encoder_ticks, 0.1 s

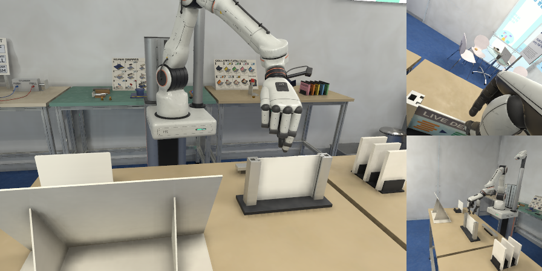R joints -31 15 108 -64 44 75, 643 232 202, 8 -1 -100, 95 -30 8, 2, tips 21 50 176, 22 83 178, 9 63 92, -15 60 81, -32 58 74. Torso joints 573. Base. Camera 1264 -207 502, -89 27 -36, 28 96 3
1700,2224,3276,1318,2547,2898,2,21,50,176,22,83,178,9,63,92,-15,60,81,-32,58,74,573,0,0,2048

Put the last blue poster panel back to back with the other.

1717,2196,3282,1314,2667,2936,21,21,36,176,21,97,178,9,64,99,-15,58,88,-31,56,81,573,0,0,2048
